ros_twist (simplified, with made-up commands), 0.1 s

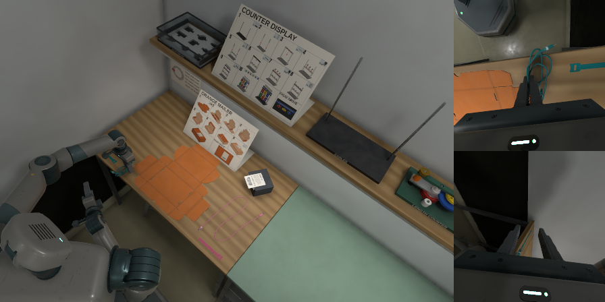R 552 147 887, 85 42 -33, 29 16 94, 50. L 703 -26 834, -9 -12 -99, 65 75 -15, 3. Base. Camera -154 -392 2308, 57 -10 -82, -1 -99 11

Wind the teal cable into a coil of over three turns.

right_twist: {linear: {x: 0.000, y: 0.000, z: 0.000}, angular: {x: 0.00, y: 0.00, z: 0.00}}
right_gripper: {position: 0.050}
left_twist: {linear: {x: -0.001, y: 0.000, z: -0.010}, angular: {x: 0.00, y: 0.00, z: 0.00}}
left_gripper: {position: 0.000}
cmd_vel: {linear: {x: 0.000, y: 0.000}, angular: {z: 0.00}}
